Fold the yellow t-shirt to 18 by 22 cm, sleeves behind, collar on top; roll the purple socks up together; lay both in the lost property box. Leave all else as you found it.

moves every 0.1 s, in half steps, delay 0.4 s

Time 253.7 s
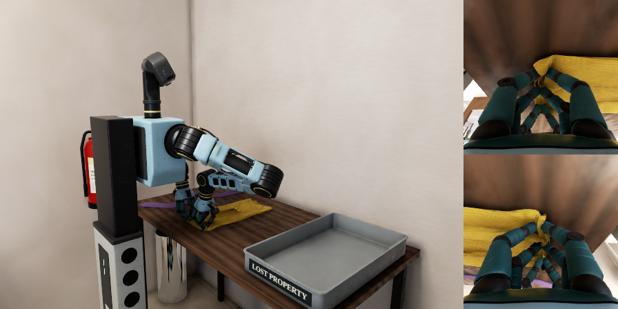C511 R469637568486596523423504436003t518488631i519507633m481509632r481495632e529572502 L452637587520596483576496564003t518514632i519495632m481493632r481505633e396571657

Rt500517492i500472484m500474484r500528483 L498504499t500482492i500524485r500473483
Rt500517492i500471483m500473484r500528483
hold
Ri500472483m500474484
hold
R500502500
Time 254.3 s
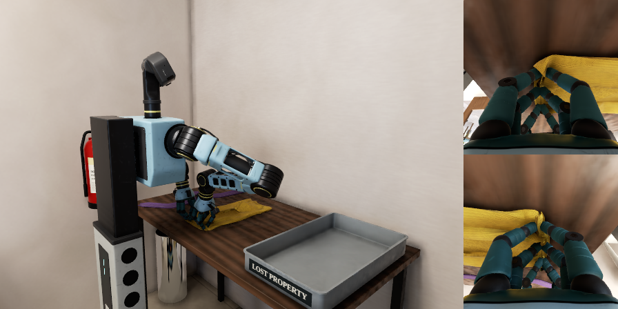C511 R469637568486596523423504436001t518489631i519506632m481506632r481496632e529572502 L452637587520596483576496565000t518513631i519496631m481494632r481504632e396571657

L500504500
hold
R500504500 L500502500
hold
R502504501 L502504501
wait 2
R502502501
hold
R500504500
R500504500
hold
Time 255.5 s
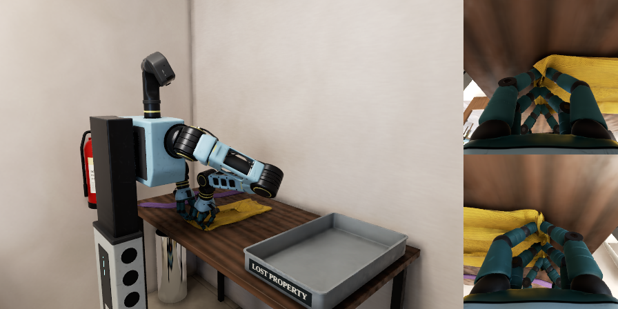C511 R469637568486596523423504436001t518489631i519505632m481506632r481496632e529571502 L452637587520597483576496565000t518513631i519496631m481494632r481504632e397571657

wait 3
R500494500499500502500 L502492501497500501500
R502482501497500505500 L503482502495502504500
R503466502493498508500 L506464506493502508500
R503452502492498509500 L506452506492502509500
R502444504492498509500 L506444506492500509500
R504444505492500509500 L505442503493500508500
R506444506493500508500 L507442504493500508500
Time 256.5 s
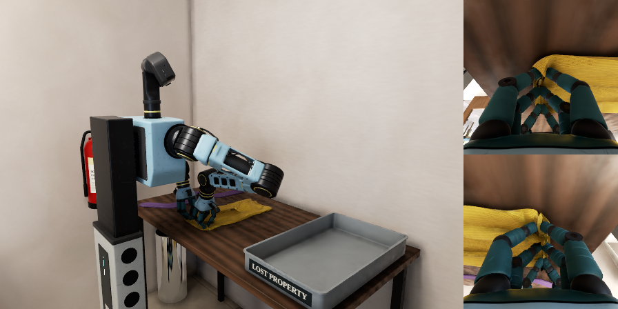C511 R469636569485596522423503436001t518489631i519505632m481506632r481496632e529571502 L452636588519596481576498565000t518513631i519496631m481494632r481504632e397570658

R506444506493500508500 L507444504493500508500
R508442507493500508500 L509444505493502508500
R506442506493500508500 L508442507496502507500
R508442507494500506500 L508442507496500507500
R506444506494500506500 L506442506494500506500e508472507
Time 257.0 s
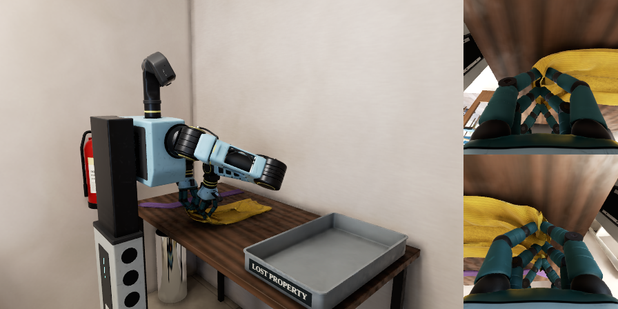C511 R470625570479596516423494436001t518489631i519506632m481506632r481496632e532565503 L454624589512596476577506564000t518513631i519496631m481494632r481504632e398565660

R508444507496500507500 L507444504494500506500e509470508
R508444507 L508444507
R508444507498498503500 L508444507498500503500
R509442505496498502500 L509442505498500503500
R506442506496500502500 L509442505497500505500
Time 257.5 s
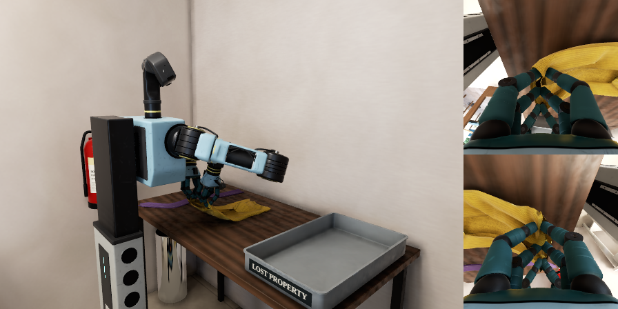C511 R472612571474596512424487437000t518489631i519506633m481506632r481496632e534560504 L456612591507596472576513563000t518513631i519496631m481494632r481504632e399560662

R508444507498500503500 L508444507
R508444507498500503500 L508444507496500502500
R509446505498500503500 L508446507496500502500
R506454506 L507454504
R504468505499500502500 L503468502
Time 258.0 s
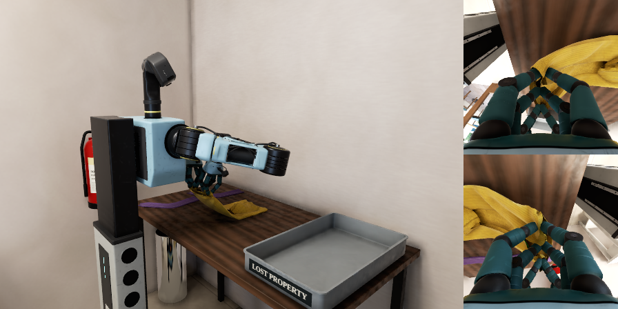C511 R474599573471595509425484436000t518489631i519506633m481506632r481496632e535554506 L458599592504595470576516563000t518513631i519496631m481494632r481504632e402554663

R502482501 L502482501
hold
hold
hold
hold
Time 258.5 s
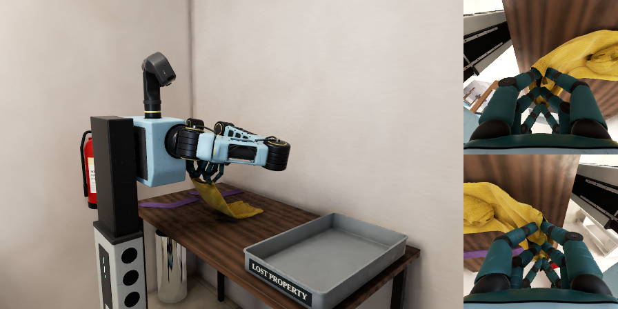C511 R476589574469595508425481437000t518489631i519506633m481506632r481496632e535550508 L459588594503595468575519563000t518513631i519496631m481494632r481504632e403549663

R506502506e500494500 L506500506499500502500
R517504514497500501500 L517502514
R532506525 L530506524
R541508533 L542510531
R548510537 L548510537499500502500
R550510538500500500500 L550510538
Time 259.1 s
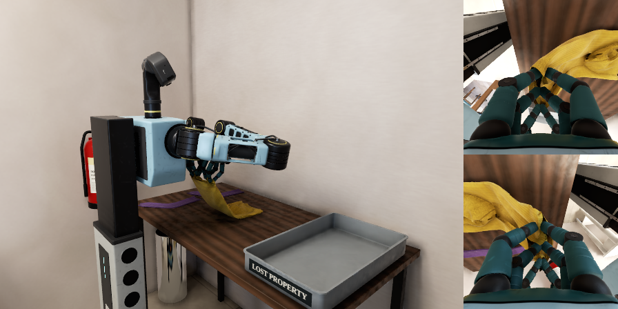C511 R477588575469595508425481437000t518489631i519506633m481506632r481496632e535550508 L460588594502595468575520563000t518512631i519496631m481494632r481504632e404549663

R550512538499502502500 L550512538
R549512539 L548512537500500500500
R549512539 L549512539
R550512538500500500500 L549512539500498500500
R550514538 L549514539500498500500
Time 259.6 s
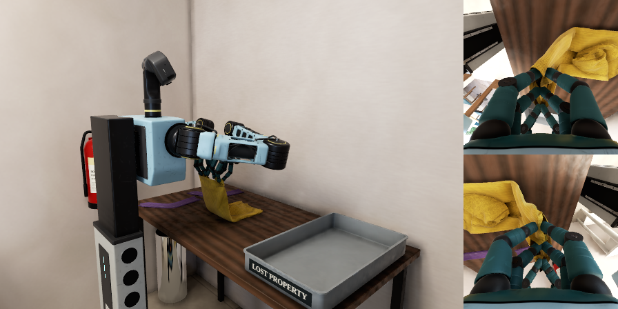C511 R486590583468594506425479437000t518489631i519506633m481506632r481496632e535550510 L470590602500594467575522562000t518512631i519496631m481494632r481504632e406550662

R550516538500500500500 L548516537
R548520537500500500500 L548520537500500500500
R547522536e497500526 L547522536500500500500
R545526535500500500500 L547526536
R545528535 L545530535500500500500
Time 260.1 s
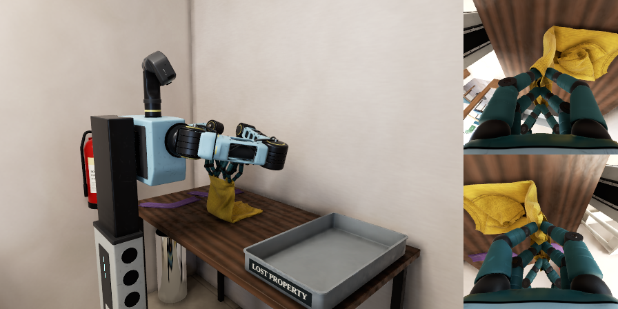C511 R498593592467594505425477437000t518489631i519506633m481506632r481496632e535551514 L481593611500594466575523562000t518512631i519496631m481494632r481504632e411551661

R543532534500502500500 L543532534
R541534533500502500500 L541536533500498500500
R541538530 L541538530
R539540529 L539540529
R537544528501500498500 L537544528501500498500
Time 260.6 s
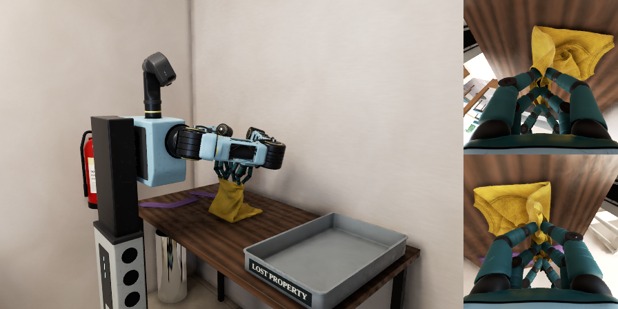C511 R508599600466594504426476437000t518489631i519506633m481506632r481496632e533552520 L492599619498594465575524562000t518512631i519496631m481494632r481504632e418553658

R535546527 L535546527
R532550525 L532550525
R529552521 L529552521
R526554519 L526554519
R525556517502500497500 L524556518
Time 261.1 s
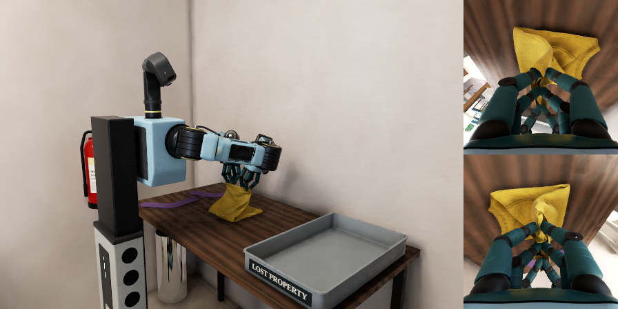C511 R517608607465594504426475438000t518489631i519506633m481506632r481496632e531555527 L501608626498593464574525562000t518512631i519496631m481494632r481504632e424555655

R521558516 L520558514504500498500
R516558512502500497500 L516558512
R511548509 L512548507
R507536504 L506536506502498497500
R503520502 L503520502
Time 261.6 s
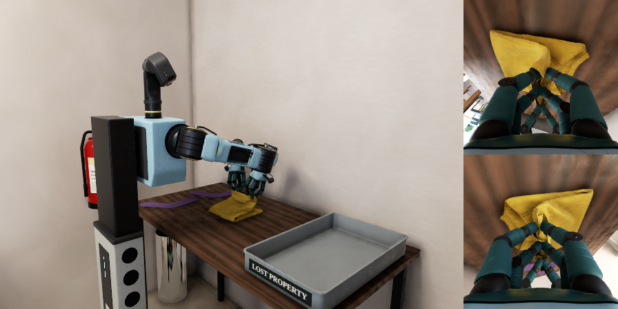C511 R524620612465594504426475438000t518489631i519506633m481506632r481496632e527559534 L507619631498593464575525562000t518512631i519496631m481494632r481504632e431559649

L500508500
hold
R497498498501500498500
hold
hold
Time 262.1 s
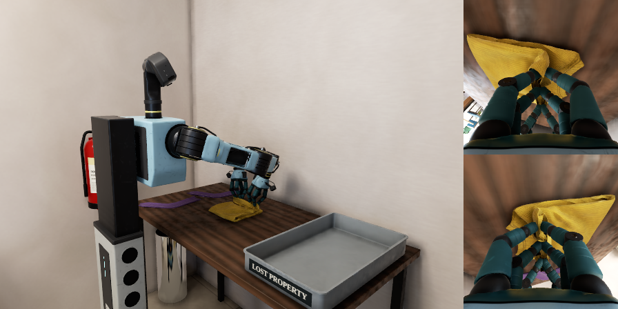C511 R526628614466594505426476438000t518489631i519506633m481506632r481496632e524563538 L509628633499594466575523562000t518512631i519496631m481494632r481504632e434563646

hold
hold
hold
L497498498
hold
L496498500
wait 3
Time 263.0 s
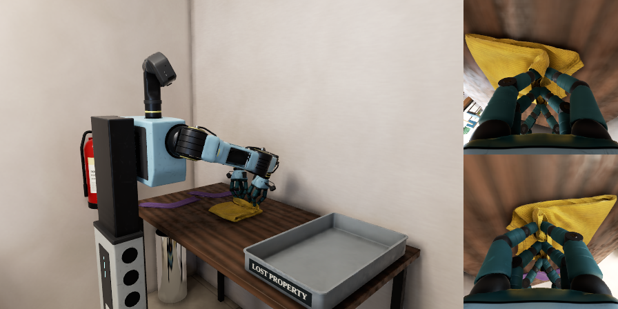C511 R526628614467594505425477437000t518489631i519506633m481506632r481496632e524563538 L510628633500594466574523563000t518512631i519496631m481494632r481504632e434563646

R501500498 L500500500
R502504501 L502502501
R503506502 L503506502
R504508505 L505508503
R506510506503502499500 L507510504503502499500
R507510504 L507510504
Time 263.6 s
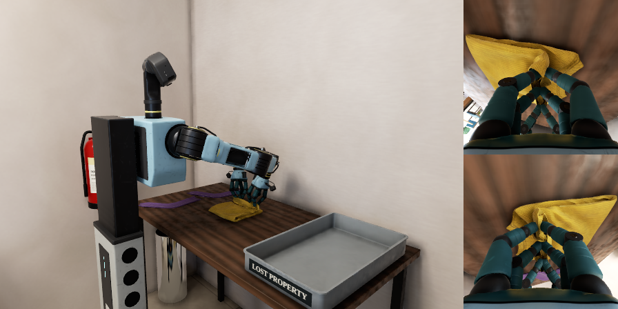C511 R526629614467594505425477438000t518489631i519506633m481506632r481496632e524563538 L509628633500594466575523563000t518512631i519496631m481494632r481504632e434563646

R503508502 L505508503
R502504501
L500502500
hold
R498498499
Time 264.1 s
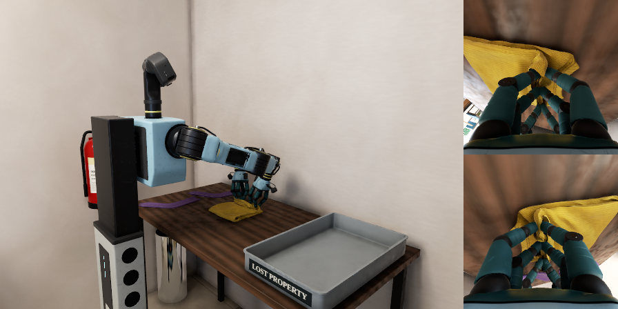C511 R528631615467594506425478438000t518489631i519506633m481506632r481496632e522564540 L511631635500594467575522562000t518512631i519496631m481494632r481504632e436563643

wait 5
R498498496
hold
hold
hold
R500498500t500514493i500475485m500477486r500524485 L500498500t500485493i500521487m500522486r500477485
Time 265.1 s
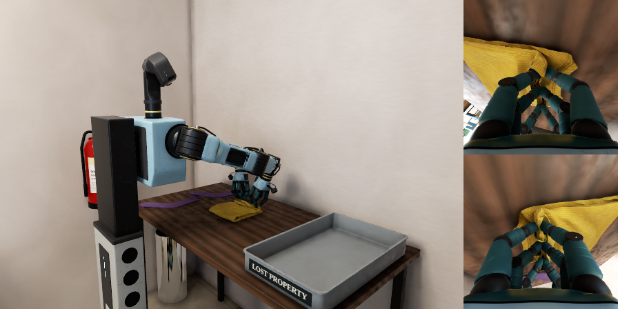C511 R528631616467594506425478438000t518489631i519506633m481506632r481496632e522564541 L512631635500594467575522562000t518512631i519496631m481494632r481504632e437563642

R502498501501500498500t500505497i500490493m500491493r500508493 L501498503t500494497i500507494m500509494r500492493
R503498502t500495500i500508498m500507498r500490498 L502498504501500498500t500504499i500490499m500492498r500509498
R503498502502498497500t500491501i500514499m500513499r500484499 L502498504t500508500i500485500m500486500r500516499
R503498502t500490501i500516499 L503498502502500497500t500510501i500483500
R502498504 L502498504t500506501i500489501
R502498504501500498500t500498500i500505500 L501498503502498497500i500495500m500496500
